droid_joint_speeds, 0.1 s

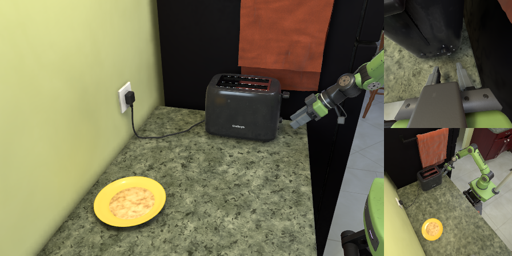R joints 79 51 8 99 -39 13 -60, 335 -390 40, 71 2 -71, 1 -100 -2, 42. Torso joints 251. Camera 382 751 678, 25 -82 -52, -96 -28 -3

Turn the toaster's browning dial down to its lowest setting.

[-0.01, 0.00, 0.00, 0.03, 0.00, -0.03, -0.02, 0.56, 0.000]
